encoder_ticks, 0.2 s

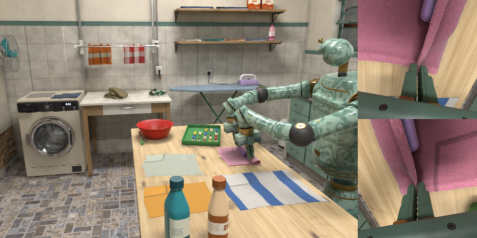R joints 89 23 -87 74 129 -118 -8, 530 -135 901, -21 -3 -98, 97 15 -21, 4. L joints 80 16 -73 78 125 -127 23, 503 70 902, -20 -2 -98, -97 -14 20, 4. Torso joints 299. Base. Camera 832 1426 1447, 1 -97 -26, -100 -1 0
3056,2304,1060,2887,3515,709,1961,4,2953,2236,1214,2938,3472,607,2306,4,299,0,0,2048

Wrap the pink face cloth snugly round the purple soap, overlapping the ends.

3049,2296,1062,2872,3500,714,1951,0,2946,2230,1218,2922,3456,610,2291,6,299,0,0,2048
